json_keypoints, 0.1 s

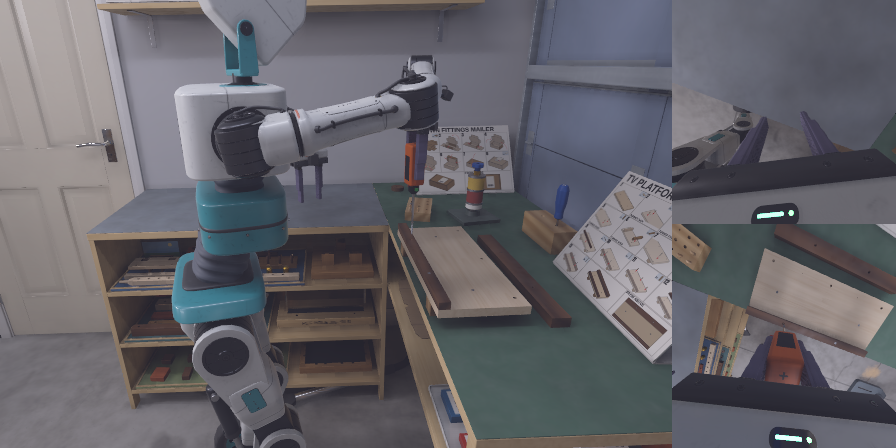R 495 17 263, -1 0 -100, -2 -100 0, 42. L 297 420 97, 0 0 -100, 96 27 0, 60. Base. Camera -1 -962 542, 25 90 -36, 96 -28 -2
{"right": {"points": [496.7, 17.7, 383.1, 495.9, 48.2, 263.0, 495.0, -13.6, 263.2]}, "left": {"points": [296.8, 419.7, 217.1, 335.0, 430.6, 97.0, 258.0, 408.7, 97.2]}, "base": [0.0, 0.0, 0.000]}

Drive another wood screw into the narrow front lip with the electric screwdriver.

{"right": {"points": [494.2, 19.6, 383.0, 492.9, 45.4, 263.0, 492.1, -6.3, 263.0]}, "left": {"points": [296.8, 419.2, 216.9, 335.1, 430.2, 96.9, 258.1, 408.3, 97.0]}, "base": [0.2, 0.1, 0.000]}
